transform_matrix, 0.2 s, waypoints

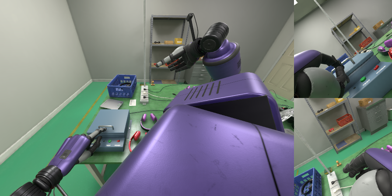R 427 -747 520, 82 13 -56, 4 -98 -18, 168, tips 26 -18 216, 37 182 218, 7 183 219, -22 184 213, -49 181 180. L 600 -182 76, 27 -53 -80, -32 73 -60, 0, tips 58 -136 165, 51 -192 213, 9 -70 112, -17 -66 103, -38 -65 96. Camera 111 -73 707, 48 -68 -55, -81 -58 1
right matrix: 0.574 0.038 0.818 0.427 -0.126 -0.983 0.134 -0.747 0.809 -0.181 -0.560 0.520; gripper: 0.168; thumb: 0.026 -0.018 0.216; index: 0.037 0.182 0.218; middle: 0.007 0.183 0.219; ring: -0.022 0.184 0.213; little: -0.049 0.181 0.180
left matrix: -0.907 -0.324 0.270 0.600 -0.421 0.734 -0.533 -0.182 -0.026 -0.597 -0.802 0.076; gripper: 0.000; thumb: 0.058 -0.136 0.165; index: 0.051 -0.192 0.213; middle: 0.009 -0.070 0.112; ring: -0.017 -0.066 0.103; little: -0.038 -0.065 0.096

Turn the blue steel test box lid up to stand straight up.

right matrix: 0.572 0.039 0.819 0.427 -0.126 -0.983 0.135 -0.747 0.810 -0.181 -0.557 0.520
left matrix: -0.904 -0.324 0.277 0.606 -0.426 0.731 -0.533 -0.194 -0.030 -0.600 -0.799 0.065; thumb: 0.057 -0.137 0.165; index: 0.050 -0.192 0.212
